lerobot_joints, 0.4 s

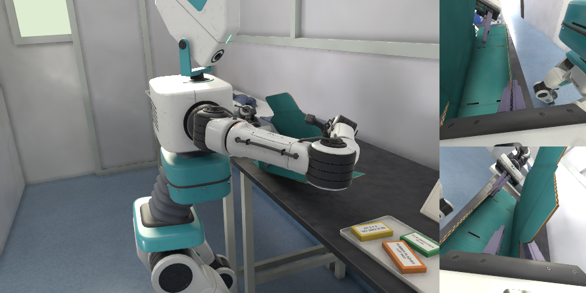R joints 83 61 -89 118 -67 35 -78, 450 -55 145, 21 81 -54, 80 18 57, 46. L joints 81 75 -105 124 -47 35 -75, 340 106 60, 2 -84 -54, -100 -3 0, 3. Torso joints 298. Base. Camera -151 -1085 575, 24 92 -32, 96 -27 -5
{"right_j1.pos": 83.0, "right_j2.pos": 61.4, "right_j3.pos": -88.9, "right_j4.pos": 117.9, "right_j5.pos": -66.9, "right_j6.pos": 34.9, "right_j7.pos": -77.5, "right_grip.pos": 36, "left_j1.pos": 80.6, "left_j2.pos": 75.0, "left_j3.pos": -105.4, "left_j4.pos": 124.3, "left_j5.pos": -47.1, "left_j6.pos": 35.3, "left_j7.pos": -75.5, "left_grip.pos": 2, "t1.pos": 298.1, "forward.pos": 0.0, "left.pos": 0.0, "turn_left.pos": 0.0}

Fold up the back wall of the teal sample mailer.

{"right_j1.pos": 87.8, "right_j2.pos": 58.1, "right_j3.pos": -90.0, "right_j4.pos": 109.0, "right_j5.pos": -58.3, "right_j6.pos": 45.0, "right_j7.pos": -71.8, "right_grip.pos": 38, "left_j1.pos": 80.1, "left_j2.pos": 75.0, "left_j3.pos": -105.3, "left_j4.pos": 124.1, "left_j5.pos": -46.3, "left_j6.pos": 34.7, "left_j7.pos": -76.1, "left_grip.pos": 0, "t1.pos": 298.3, "forward.pos": 0.0, "left.pos": 0.0, "turn_left.pos": 0.0}
